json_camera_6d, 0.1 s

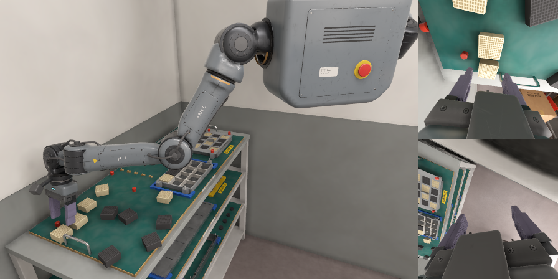R 395 -345 1355, 3 91 41, 98 -10 15, 94. L -468 249 884, -7 97 24, 88 18 -44, 63. Base. Camera 656, -3 -91 -41
{"right": {"position": [0.395, -0.345, 1.355], "rotation": [-0.179, -0.403, 0.898, 0.984, -0.097, 0.153], "gripper": 0.094}, "left": {"position": [-0.468, 0.249, 0.884], "rotation": [0.468, -0.180, 0.865, 0.880, 0.177, -0.440], "gripper": 0.063}, "base": [0.000, 0.000, 0.000]}

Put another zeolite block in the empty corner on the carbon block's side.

{"right": {"position": [0.395, -0.344, 1.355], "rotation": [-0.179, -0.403, 0.898, 0.984, -0.097, 0.152], "gripper": 0.094}, "left": {"position": [-0.468, 0.251, 0.884], "rotation": [0.468, -0.181, 0.865, 0.881, 0.178, -0.439], "gripper": 0.063}, "base": [0.000, 0.000, 0.001]}
